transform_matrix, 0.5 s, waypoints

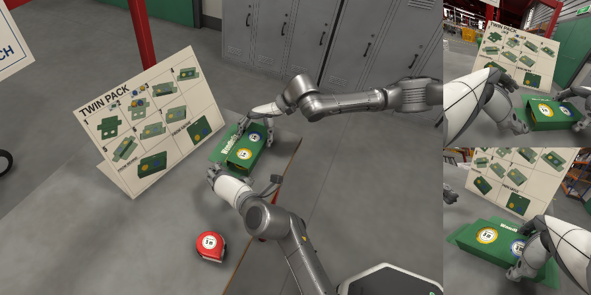R 757 -176 871, -1 36 -93, 100 -6 -4, 81, tips 11 4 134, 25 101 136, 7 101 136, -11 101 131. L 756 12 923, 14 -78 -61, -99 -8 -13, 82, tips 11 -2 134, 25 -100 136, 6 -101 136, -12 -100 131. Base. Camera 583 493 1618, 26 -60 -75, -92 -40 0
right matrix: 0.072 0.997 -0.012 0.757 0.931 -0.063 0.359 -0.176 0.357 -0.037 -0.933 0.871; gripper: 0.081; thumb: 0.011 0.004 0.134; index: 0.025 0.101 0.136; middle: 0.007 0.101 0.136; ring: -0.011 0.101 0.131
left matrix: -0.051 -0.988 0.145 0.756 -0.620 -0.082 -0.780 0.012 0.783 -0.130 -0.609 0.923; gripper: 0.082; thumb: 0.011 -0.002 0.134; index: 0.025 -0.100 0.136; middle: 0.006 -0.101 0.136; ring: -0.012 -0.100 0.131
base: 0.000 0.000 0.000

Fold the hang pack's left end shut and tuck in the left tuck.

right matrix: 0.059 0.998 0.038 0.755 0.821 -0.070 0.567 -0.197 0.568 -0.003 -0.823 0.871; gripper: 0.089; thumb: 0.010 -0.001 0.134; index: 0.024 0.104 0.136; middle: 0.006 0.103 0.136; ring: -0.011 0.104 0.131
left matrix: -0.047 -0.998 -0.052 0.698 -0.638 0.070 -0.767 0.042 0.768 -0.003 -0.640 0.907; thumb: 0.010 -0.002 0.134; index: 0.025 -0.101 0.136
